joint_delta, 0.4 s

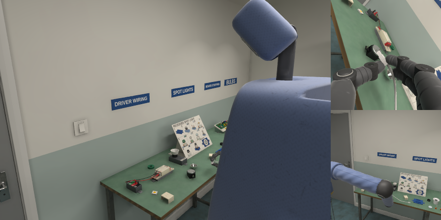R joints 62 86 -112 105 26 22 107, 670 -495 911, 72 64 -25, 57 -34 75, 7, tips 0 -13 175, 15 8 176, -15 25 178. Torso joints 780. Base. Camera -215 597 1584, 77 -60 -22, -62 -79 -2

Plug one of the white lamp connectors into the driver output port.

R594535604441212683602493t500512496i500481491m500499500
